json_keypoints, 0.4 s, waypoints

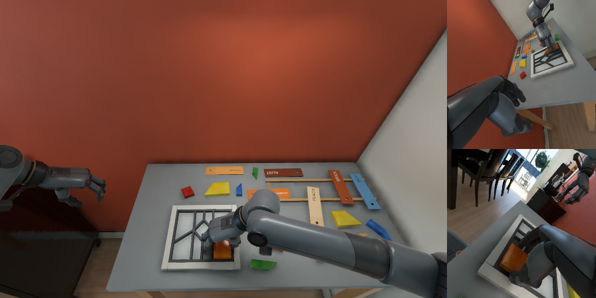R 375 22 32, 0 1 -100, -6 100 1, 48, tips 17 14 124, 26 78 125, 6 78 125, -14 42 56. L 441 420 152, 0 -1 -100, -51 86 -1, 37, tips 17 -20 124, 26 -74 125, 6 -74 125, -13 -40 67. Base. Camera 132 5 683, 71 4 -70, 5 -100 0
{"right": {"points": [375.7, 21.5, 152.1, 377.4, -11.6, 31.9, 373.2, 56.2, 32.4], "thumb": [16.9, 13.9, 123.5], "index": [26.4, 78.2, 124.6], "middle": [5.6, 78.4, 124.8], "ring": [-13.5, 42.3, 56.2]}, "left": {"points": [440.0, 420.9, 272.1, 425.9, 444.6, 151.9, 455.3, 395.4, 152.4], "thumb": [17.1, -20.0, 123.6], "index": [26.0, -73.6, 124.5], "middle": [5.6, -73.9, 124.6], "ring": [-13.1, -40.3, 66.8]}, "base": [0.0, 0.0, 0.000]}

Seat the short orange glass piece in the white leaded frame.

{"right": {"points": [375.5, 21.4, 152.8, 377.1, -13.9, 32.5, 373.4, 58.5, 33.1], "thumb": [16.7, 10.7, 123.7], "index": [26.5, 80.8, 124.8], "middle": [5.6, 81.1, 125.1], "ring": [-13.4, 42.4, 56.1]}, "left": {"points": [440.0, 420.6, 272.0, 425.9, 444.2, 151.7, 455.3, 395.1, 152.2], "thumb": [16.9, -20.0, 123.8], "index": [25.7, -74.2, 125.3], "middle": [5.6, -73.4, 124.2], "ring": [-13.3, -40.2, 66.6]}}
